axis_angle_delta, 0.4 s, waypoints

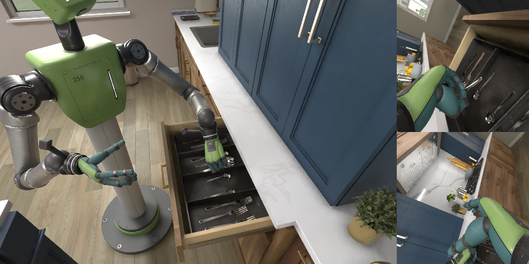R 462 -112 401, 39 90 17, 92 -38 -11, 96, tips 15 -12 123, 21 106 124, 4 106 125, -13 107 122, -28 104 102. L 563 200 146, 25 21 -95, -65 76 0, 0, tips 18 -39 106, 19 -53 108, 6 -43 70, -10 -41 62, -21 -40 56. Camera 900 -269 866, -51 54 -67, 74 68 -1

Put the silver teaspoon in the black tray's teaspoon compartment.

right position: 0.0 0.0 0.0
left position: -0.8 -2.1 -9.0; rotation: -0.65 0.76 0.07 13.9; gripper: 0.0; thumb: 0.1 -0.2 -0.1; index: 0.1 0.4 -0.2; middle: 0.1 0.0 -0.1; ring: 0.0 0.0 -0.1; little: 0.0 0.0 0.0
